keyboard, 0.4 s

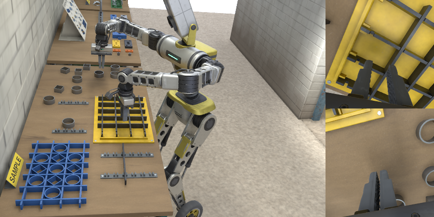R -260 823 1810, 0 100 0, -99 0 -14, 4. L -95 882 1396, 0 100 0, -40 0 92, 24. Base. Camera 975, 5 51 86, 100 -10 0

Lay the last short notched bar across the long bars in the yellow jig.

R> z3 L> d6 r2 s51 q17
